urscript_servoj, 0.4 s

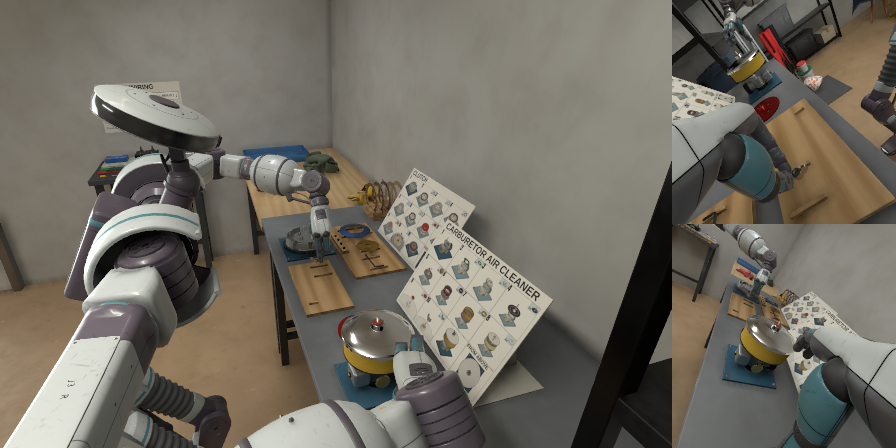R joints 127 110 -96 117 -47 65 116, 448 -492 181, 11 23 -97, 45 86 25, 119, tips 21 -39 134, 30 155 135, 6 155 137. L joints 97 74 -77 121 116 -61 -60, 531 241 74, 0 -8 -100, 10 99 -8, 0, tips 21 -50 153, 25 -68 155, 9 -56 78. Torso joints 420. Base. Camera 166 -925 774, 31 85 -43, 94 -35 -1
servoj([2.2110, 1.9191, -1.6784, 2.0491, -0.8143, 1.1364, 2.0234]) # right
rq_move(0) # right
set_thumb([0.021, -0.039, 0.134]) # right
set_index([0.030, 0.155, 0.135]) # right
set_middle([0.006, 0.155, 0.137]) # right
servoj([1.7001, 1.2958, -1.3428, 2.1037, 2.0254, -1.0721, -1.0471]) # left
rq_move(255) # left
set_thumb([0.021, -0.050, 0.153]) # left
set_index([0.025, -0.068, 0.155]) # left
set_middle([0.009, -0.056, 0.078]) # left
set_torso([0.420])
set_base([0.000, 0.000, 0.0000])

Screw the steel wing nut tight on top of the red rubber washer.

servoj([2.2110, 1.9189, -1.6789, 2.0480, -0.8138, 1.1367, 2.0223]) # right
set_thumb([0.022, -0.040, 0.134]) # right
set_index([0.030, 0.155, 0.136]) # right
set_middle([0.006, 0.155, 0.136]) # right
servoj([1.7366, 1.2742, -1.3143, 2.1539, 1.9954, -1.0629, -0.9021]) # left
set_thumb([0.023, -0.064, 0.148]) # left
set_index([0.027, -0.055, 0.150]) # left
set_middle([0.009, -0.055, 0.078]) # left
set_base([0.000, 0.000, -0.0001])
